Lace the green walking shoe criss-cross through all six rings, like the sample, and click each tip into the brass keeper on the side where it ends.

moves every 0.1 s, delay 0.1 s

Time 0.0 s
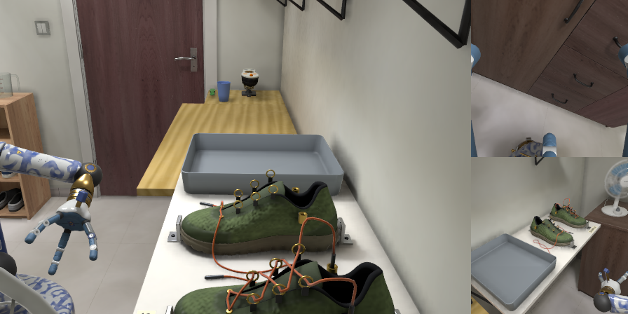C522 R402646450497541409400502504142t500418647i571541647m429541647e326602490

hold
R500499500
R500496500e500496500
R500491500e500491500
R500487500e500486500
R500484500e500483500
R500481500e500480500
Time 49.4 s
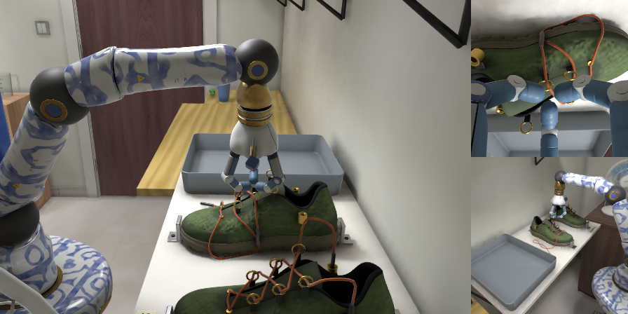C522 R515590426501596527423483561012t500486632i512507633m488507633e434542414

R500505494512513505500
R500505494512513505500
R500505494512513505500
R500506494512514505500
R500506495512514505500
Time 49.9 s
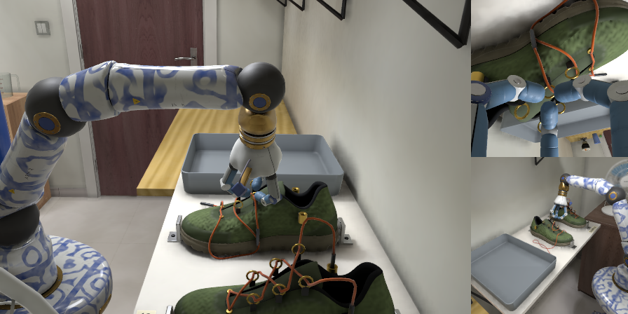C522 R515593424501588547443462573012t500486632i512507633m488507633e434544407

R500506495512513505500
R500506495512513505500
R500506495512514505500
R500506496512514505500
R499507496513514505500
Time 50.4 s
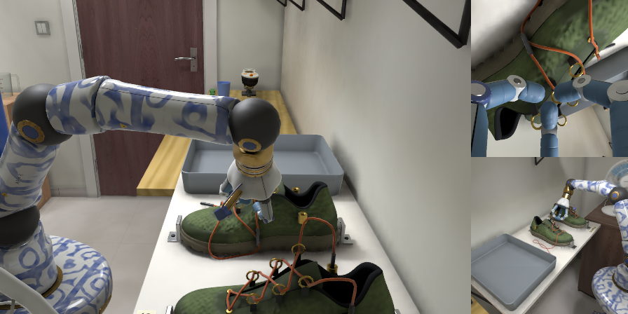C522 R515596422508576565467441573012t500486632i512507633m488507633e431545401

R499507496513513504500
R499507496512513504500
R500507497512514505500
R500507497512514505500
R500506498512513505500
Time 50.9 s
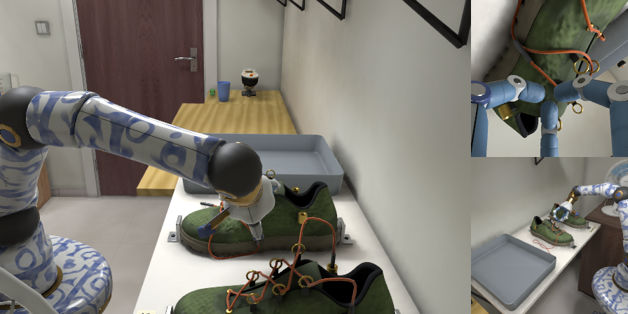C522 R515599420520561577491423563012t500486632i512507633m488507633e427545396

R500504499511512505500
R500503500509510504500
R499502500505506502500
hold
hold
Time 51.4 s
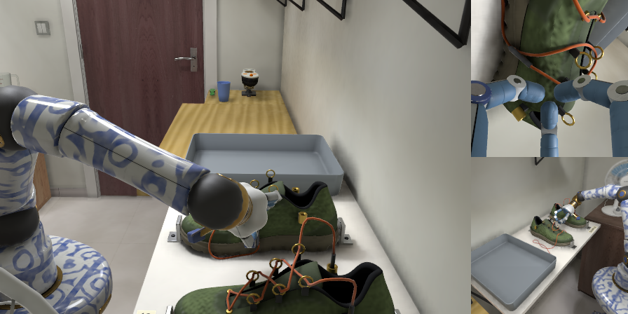C522 R515600420527553580502416555012t500486632i512507633m488507633e424545395

R500500500500500500500
R500500501
R500502503
R501505507
R502508509501500500500
R502509511501500501500
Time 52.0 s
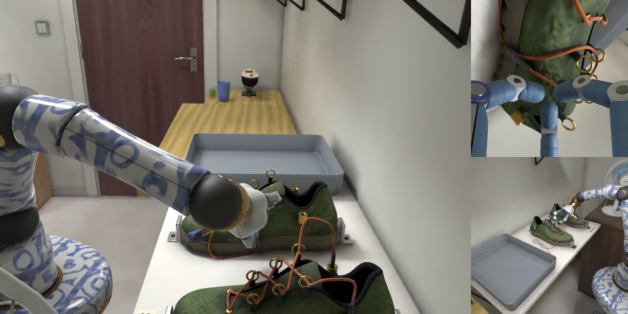C522 R516603423527553581502416554012t500486632i512507633m488507633e424545395

R502508511501500501500
R502506510
R502505508
R502503505
hold
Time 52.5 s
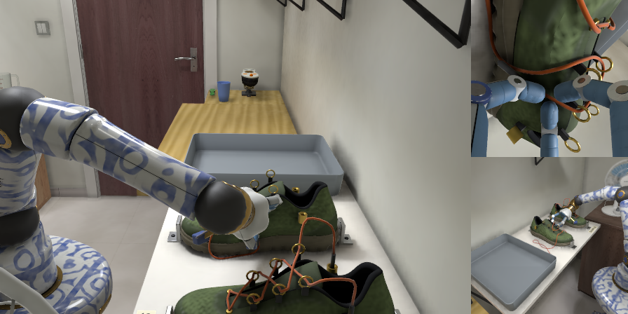C522 R517606427527552581503416553011t500486632i512507633m489507632e425545395

hold
Rt500502501i497499500m502499501
Rt500504501i495498500m503498501
Rm503498501
Rt500499501i495497500m504498501
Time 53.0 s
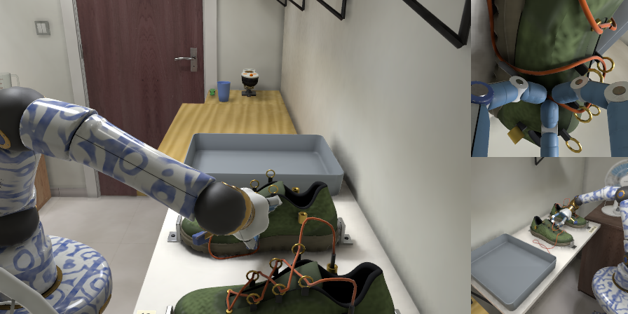C522 R517606427527552581503416554005t500489633i508505633m491505632e425545395

Rt500498500i496497500m504498500
Ri495497500m504498500
Ri495497499m505498500
Ri498500499
Rt500504498i493497495m507498496
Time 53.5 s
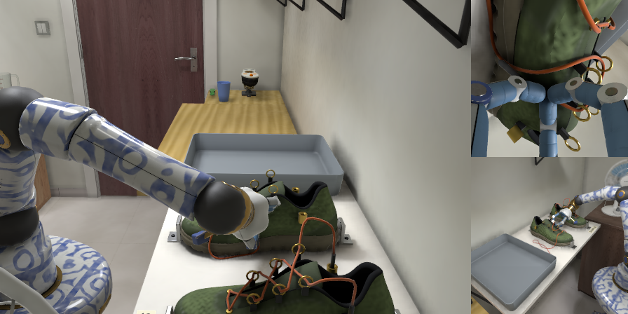C522 R517605427527552581503416553004t500487633i507503634m492503634e425545395

Rt500512492i483492485m516493486
Rt500518486i475487474m523488475
Rt500517487i473487472m526488473
hold
Rt500516487
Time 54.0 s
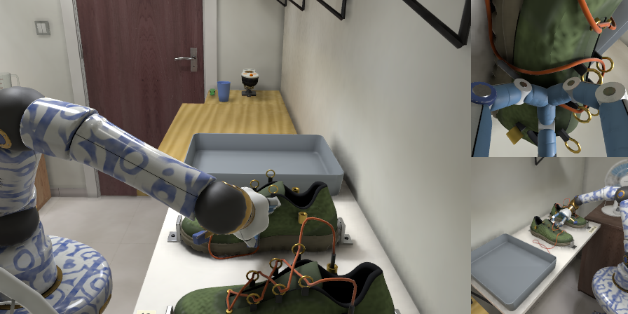C522 R517606427527552581503416554000t500492630i506501631m493500631e425545395

hold
hold
hold
R500499501
R500498500
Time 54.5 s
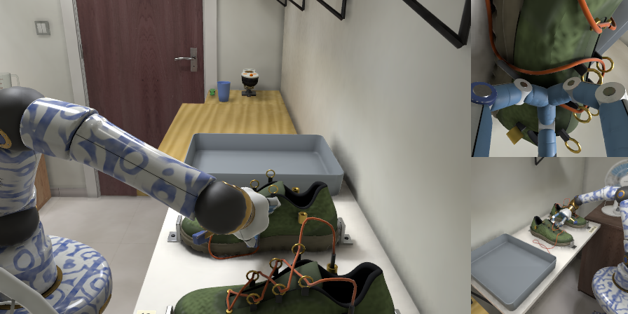C522 R517606427527552581503416554000t500492631i506501632m493500631e425545395

R500495498
R500493495t500517486
R500492491496504501500
R500493490491508503500
R499495490488510505500m526488473
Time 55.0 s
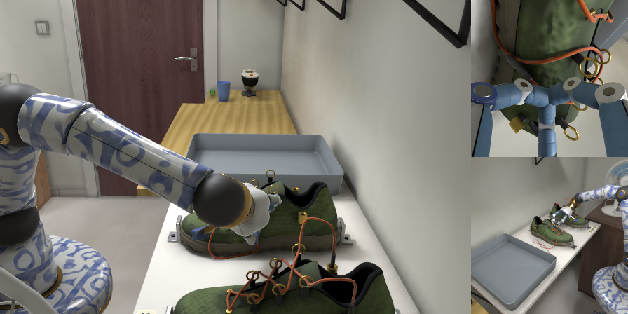C522 R517602423531560574509421560000t500492631i506501632m493501632e423542398

R500496490487510505500i473487472
R501497489487511505500
R501498490487512505500m527488473
R501499490486511505500
R501500489486511505500
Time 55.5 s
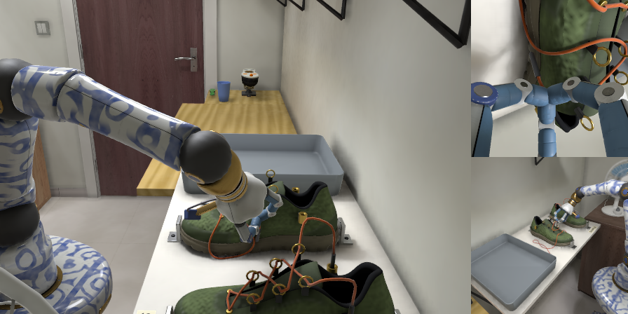C522 R518602417537577553528437573000t500492631i506501633m493500632e418536408

R502500489487511505500i473487471m527488472
R502500490487512505500
R502501490486512505500
R501501491486511505500
R501500492487510505500
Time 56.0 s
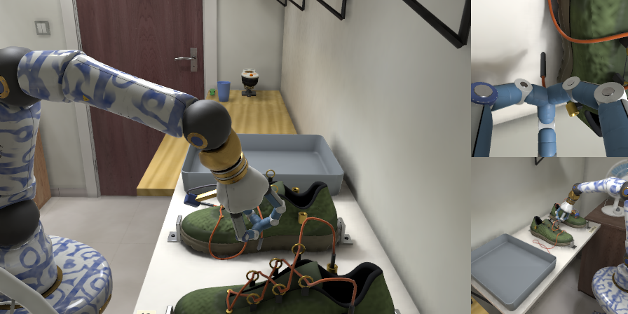C522 R518602410537591521550462577000t500492631i506500633m493500632e417533417

R502500494489509504500
R501501497494505502500
hold
hold
hold
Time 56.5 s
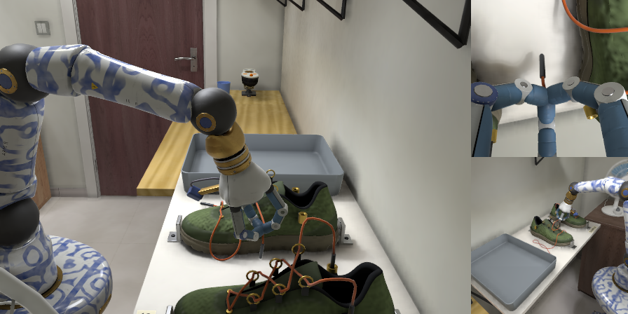C522 R519603409535593512556469577000t500492631i506500633m493500632e418533419

hold
hold
R493499500498497501500
R484499499497493502500
R474500498497490502500
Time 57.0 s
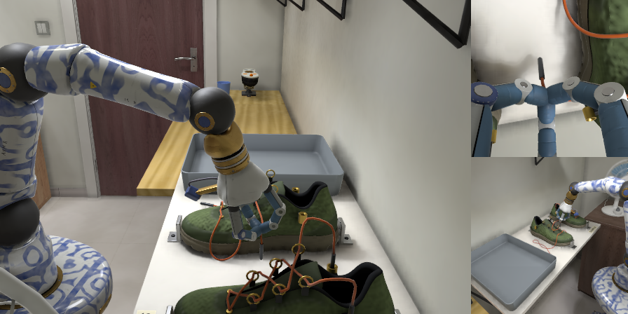C522 R516603408533594511553471580000t500492631i506500633m493500632e416532420

R467500497496489502500
R463500497496490503500
R462501498496490504500
R463502498496489504500
R463503497496489503500
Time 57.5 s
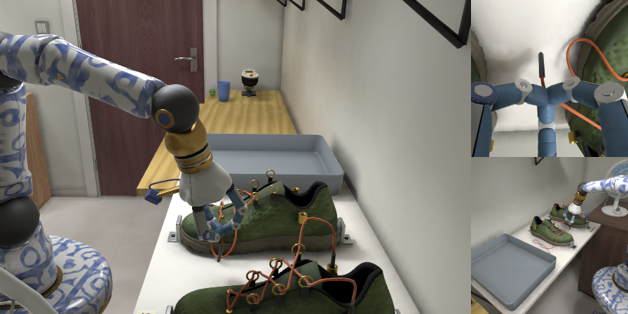C522 R494603407527596511535480592000t500492631i506500633m493500632e403528426

R463505498496489503500
R465507498496489504500
R471511499496489504500
R479513500496490504500
R489512500497491503500
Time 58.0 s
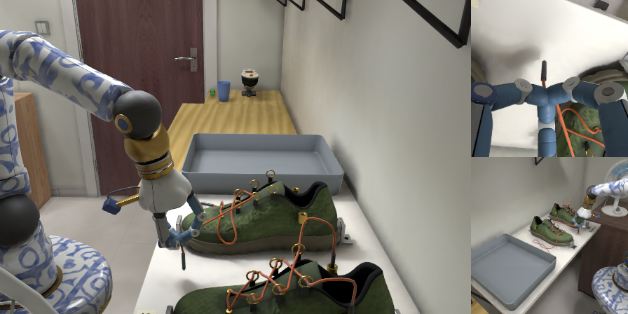C522 R479608406520598508517489598000t500492631i506500633m493500632e394526433

R497510501497491503500
R504509502
R508509504
R511511505
R513513505
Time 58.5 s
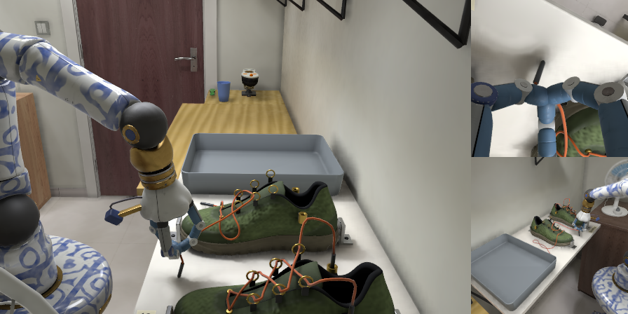C522 R481614408517598507511491599000t500492631i506500633m493500632e398526430

R514514505
R515514506
R515513507
R514512506
R512510505
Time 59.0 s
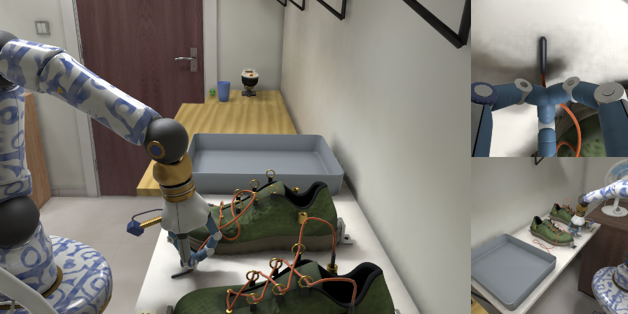C522 R489621411517598507511491599000t500492631i506500633m493500632e405528426

R508508504
R504504502
hold
hold
hold
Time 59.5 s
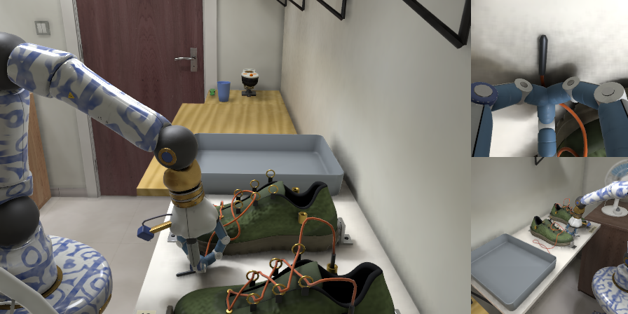C522 R491623412517598507511491599000t500492631i506500633m493500632e407529425

hold
Rt500514488i477489477m523490478
Rt500504495i490497490m510497490
Rt500494500i504505498m496505498
Rt500492501i508508500m493508500
Ri508509501m492508501
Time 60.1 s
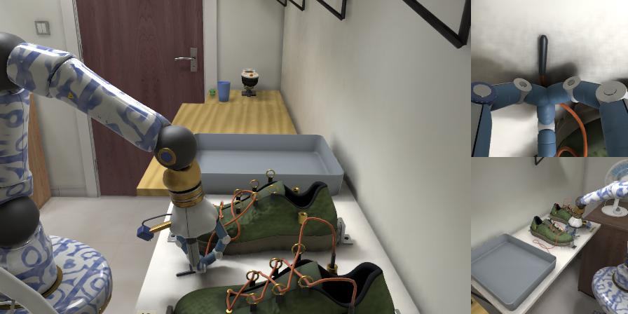C522 R491623412517598507511491599003t500489631i508503631m491502631e407529425

Ri506505502m495505502
Ri502501501m498502501
hold
R500498499
R499495499
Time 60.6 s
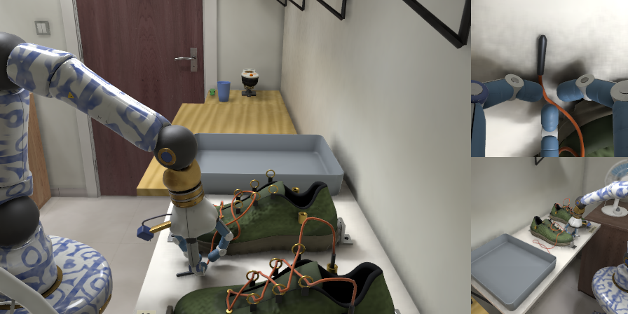C522 R491623412517598507511491599017t500484632i514508633m485509633e407529425

R497493499
R494491498
R494493497
R494497497
hold
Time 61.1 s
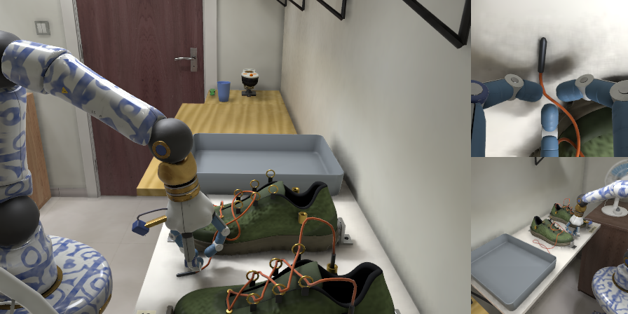C522 R489620411517598507511491599017t500484632i514508633m485509633e404528426

R498500500
hold
hold
hold
hold
